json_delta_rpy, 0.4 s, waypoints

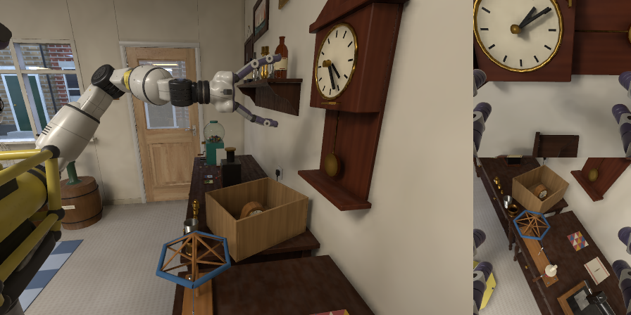R 332 -412 1475, 64 47 -61, 74 -60 31, 202, tips 29 -117 235, 29 116 235, -29 116 235, -29 -116 235. L 954 76 1480, 99 -16 0, 0 0 -100, 202, tips 30 117 234, 29 -116 234, -29 -117 235, -29 117 235. Camera 568 -713 1479, 28 92 -29, 95 -30 -1

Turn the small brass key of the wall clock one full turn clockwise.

{"done": true}
